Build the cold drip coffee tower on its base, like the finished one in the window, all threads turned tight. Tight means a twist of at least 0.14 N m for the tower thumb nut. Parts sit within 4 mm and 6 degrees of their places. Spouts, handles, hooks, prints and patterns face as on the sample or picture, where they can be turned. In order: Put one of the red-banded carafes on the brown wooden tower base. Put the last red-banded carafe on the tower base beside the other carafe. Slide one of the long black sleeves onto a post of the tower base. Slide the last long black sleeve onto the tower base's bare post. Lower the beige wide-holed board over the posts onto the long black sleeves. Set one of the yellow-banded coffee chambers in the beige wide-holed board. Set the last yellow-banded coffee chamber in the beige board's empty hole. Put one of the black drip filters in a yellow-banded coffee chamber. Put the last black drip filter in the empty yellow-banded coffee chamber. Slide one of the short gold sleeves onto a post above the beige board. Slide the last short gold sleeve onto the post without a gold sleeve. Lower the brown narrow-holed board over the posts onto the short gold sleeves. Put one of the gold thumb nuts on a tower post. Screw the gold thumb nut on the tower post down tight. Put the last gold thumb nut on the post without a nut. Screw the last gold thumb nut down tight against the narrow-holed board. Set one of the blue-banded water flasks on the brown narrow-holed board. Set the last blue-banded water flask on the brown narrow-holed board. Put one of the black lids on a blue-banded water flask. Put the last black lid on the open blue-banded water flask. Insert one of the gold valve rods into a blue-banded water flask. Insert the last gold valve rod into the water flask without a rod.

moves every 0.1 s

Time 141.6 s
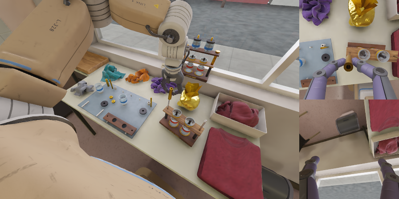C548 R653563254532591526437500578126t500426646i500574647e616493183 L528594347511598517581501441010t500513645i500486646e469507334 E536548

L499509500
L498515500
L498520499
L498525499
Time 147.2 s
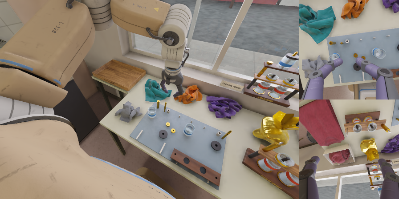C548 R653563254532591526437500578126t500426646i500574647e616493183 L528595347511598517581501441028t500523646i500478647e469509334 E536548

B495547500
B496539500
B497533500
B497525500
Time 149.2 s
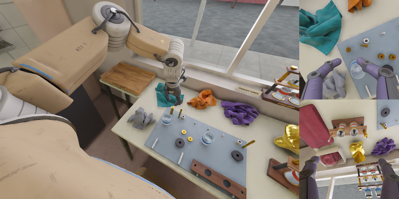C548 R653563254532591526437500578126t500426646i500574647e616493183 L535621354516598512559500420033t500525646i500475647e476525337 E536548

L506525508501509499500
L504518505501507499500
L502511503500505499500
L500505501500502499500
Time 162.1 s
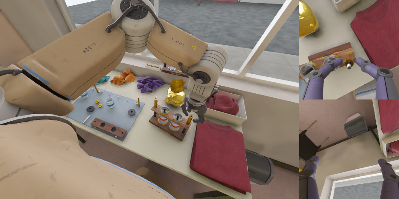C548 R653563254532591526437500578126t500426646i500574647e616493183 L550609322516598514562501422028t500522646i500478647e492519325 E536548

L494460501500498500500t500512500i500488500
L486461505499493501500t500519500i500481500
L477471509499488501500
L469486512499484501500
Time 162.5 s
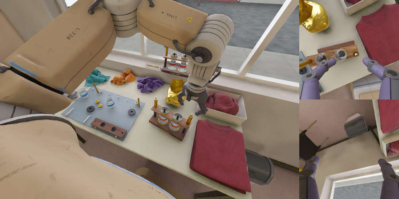C548 R653563254532591526437500578126t500426646i500574647e616493183 L544596325513598515571501430062t500540646i500462647e486510326 E536548

L464500514498482502500e480495511
L461509514498480502500e480495510
L461514512498480501500e480501512
L460516511498480501500
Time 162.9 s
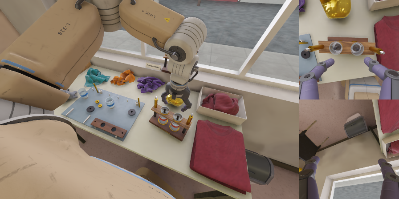C548 R653563254532591526437500578126t500426646i500574647e616493183 L528600331507599515588501452065t500541646i500459647e476509331 E536548

L459517511498480501500
L459517509498480501500
L460516508498480501500
L460516507498480501500
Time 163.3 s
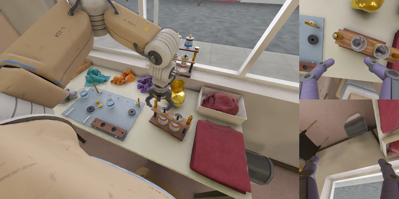C548 R653563254532591526437500578126t500426646i500574647e616493183 L512608335502599514598501480065t500541646i500459647e466513338 E536548

L460516506498480501500
L460517505498480500500
L460517503498481500500
L461516502498481500500
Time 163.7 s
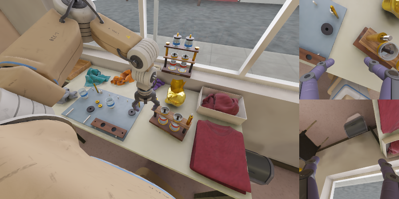C548 R653563254532591526437500578126t500426646i500574647e617493183 L495615337499599511600500508065t500541646i500459647e453519342 E536548

L461516501498480500500e471511504
L461516501498480500500e468513503
L463516499498480499500e468517501
L462517498498480499500e466518499
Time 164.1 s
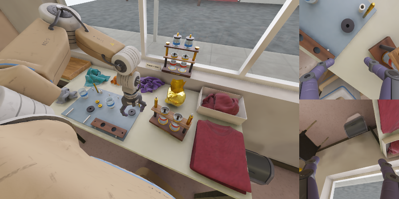C548 R653563254532591526437500578126t500426646i500574647e617493183 L480622337497600507593500537065t500541646i500459647e439525343 E536548

L463516498498481499500
L463516497498480499500
L464516496499480499500
L464516495499480499500
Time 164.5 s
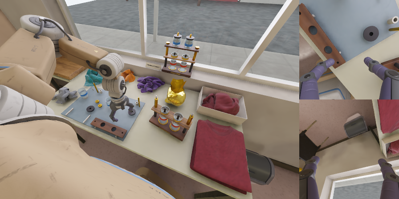C548 R653562254532591526437500578126t500426646i500574647e617493183 L465629336497600504579500562065t500541646i500459647e424531341 E536548

L466516494499480499500
L466516493499480499500e464518484
L467516492499481499500e466517482
L469516492499481499500e468514481
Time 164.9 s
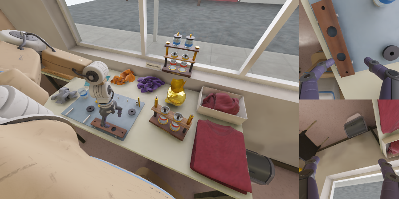C548 R653562254532591526437500578126t500426646i500574647e617493183 L451636333498600501558500582066t500541646i500459647e408538334 E536548

L473514493499483498500
L478513494500486499500
L484509495500489499500
L489506497500492499500
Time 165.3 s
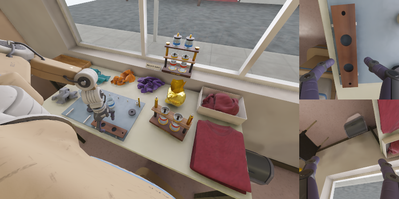C548 R653563254532591526437500578126t500426646i500574647e617493183 L443642331500600500541500591066t500541646i500459647e399541328 E536548

L493503497
L497500498500499500500
hold
hold
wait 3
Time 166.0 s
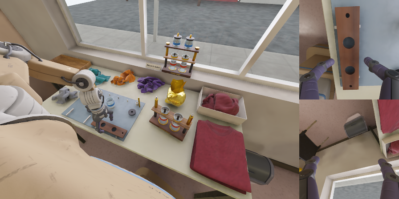C548 R653563254532591526437500578126t500426646i500574647e617493184 L441643331500600500539500592066t500541646i500459647e398542326 E536548

L501499499
hold
L501498499
hold
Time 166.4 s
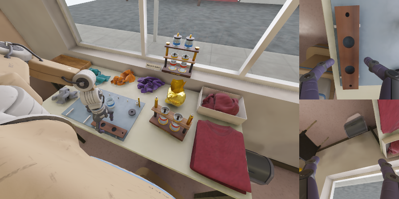C548 R653563254532591526437500578126t500426646i500574647e617493183 L442643331500600500539500592066t500541646i500459647e398542327 E536548

hold
L500503499
L500507499
L499510499
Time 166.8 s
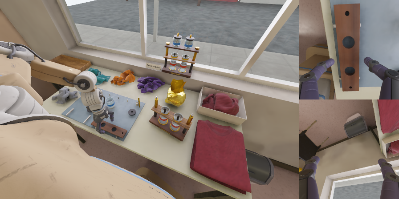C548 R653563254532591526437500578126t500426646i500574647e617493183 L442645331500600500539500592066t500541646i500459647e399542327 E536548

L499511499t500494500i500506500
L500510500t500488500i500512500
L500506500t500488500i500512500
L500503499t500499500i500502500
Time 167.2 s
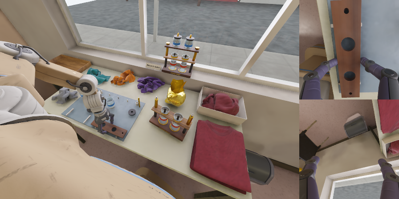C548 R653563254532591526437500578126t500426646i500574647e617493183 L442649331500600500539500592047t500531646i500468647e400543328 E536548

Lt500494499i500510498
Lt500485496i500523493
Lt500477493i500533488
hold
Lt500477493i500532489
L500498499
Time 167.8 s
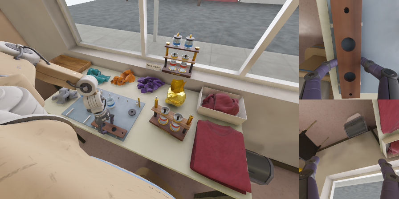C548 R653563254532591526437500578126t500426646i500574647e617493183 L442649331500600500539500592044t500530646i500470646e400544329 E536548

L500494499
L501488500
L504480501
L508474501
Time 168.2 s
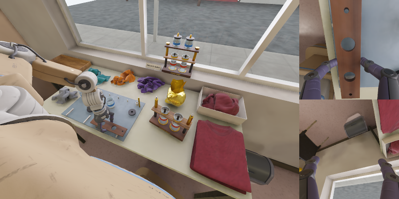C548 R653563254532591526437500578126t500426646i500574647e617493183 L443644331500600500539500592044t500530646i500470646e399542328 E536548

L515469503500501500500
L522466506500502500500
L532466509500503500500
L540468509500504500500
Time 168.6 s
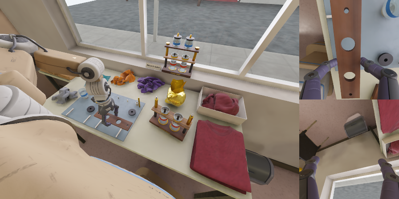C548 R653563254532591526437500578126t500426646i500574647e617493184 L454631334501600500542500591044t500530646i500470646e404539331 E536548

L545469509500505501500
L546469508500504501500e546478523
L546470505500504500500e549472517
L546470504500504500500e546469513
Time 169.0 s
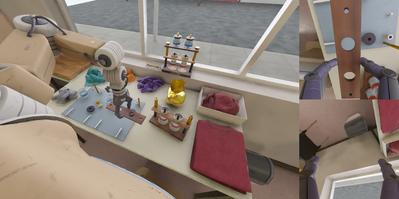C548 R653563254532591526437500578126t500426646i500574647e617493183 L473618337500600500548500588044t500530646i500470646e422530340 E536548

L547471502500504500500e547469508
L546472501500504499500e547470502
L547472499500504499500e544474499
L546472498500503500500
